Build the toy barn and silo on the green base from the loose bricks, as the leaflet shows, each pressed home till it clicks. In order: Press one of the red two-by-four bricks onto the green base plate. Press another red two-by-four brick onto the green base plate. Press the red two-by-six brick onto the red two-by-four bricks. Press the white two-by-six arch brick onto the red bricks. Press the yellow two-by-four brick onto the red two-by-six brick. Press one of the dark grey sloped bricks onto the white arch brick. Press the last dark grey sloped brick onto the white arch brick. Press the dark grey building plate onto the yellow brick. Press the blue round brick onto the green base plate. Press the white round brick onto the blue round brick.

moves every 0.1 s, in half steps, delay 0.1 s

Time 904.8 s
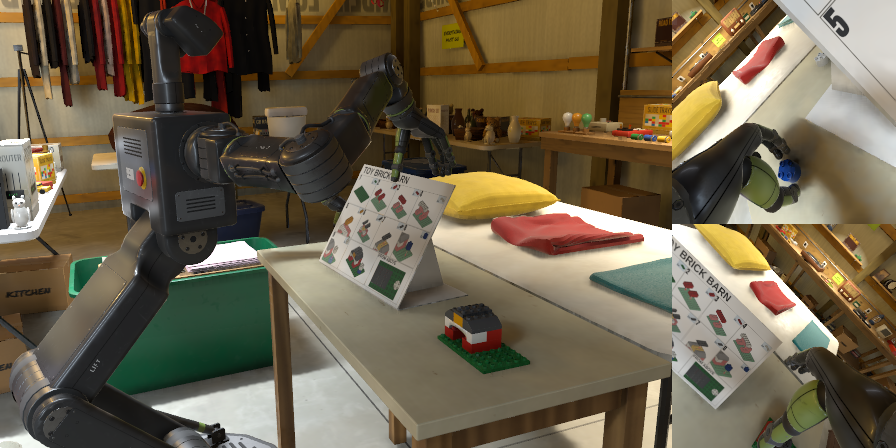C513 R542548553500600500581500558096t515488623i521606624m504606625r487607622l472604602e493532476 L508619691500600500400500492042t515482624i524425625m506425625r490460566l479461559e413546702

Lt500496500i500505500m500505500
Lt500496500i500505500m500505500
Lt500496500i500505500m500505500
Lt500499500i500505500m500502500
L497494500t500501500i500505500m500499500
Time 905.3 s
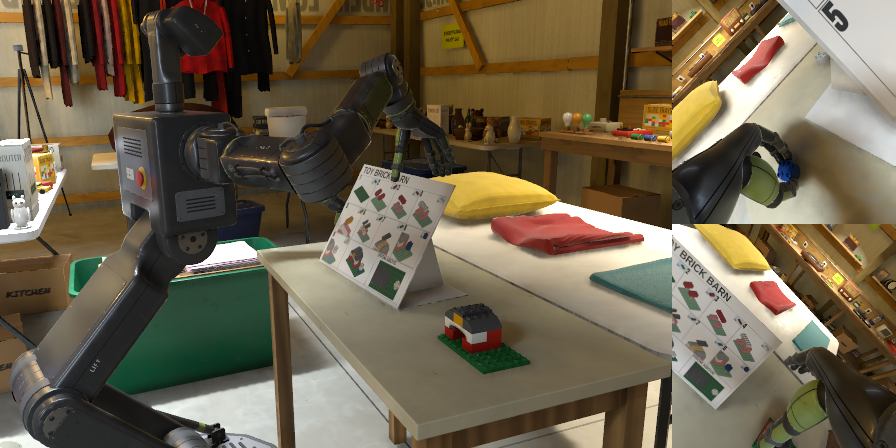C513 R542548553500600500581500558096t515488623i521606624m504606625r487607622l472604602e493532476 L508620691500600500400500492028t515476624i524433626m506432625r490460566l479461559e413546702

L497478500t500494499i500503499m500503499r500500499
L499458501t502480495i499507497m499509497r500500497l500499498
L499440501t502478494i499507497m499510497l501500497e494466506
L501426501500498500500t502477493i498510497m500510496r500500497l501500497e494458506
L509410505500492500500t502477493i498511497m500511496r500500497l501500498e500454503
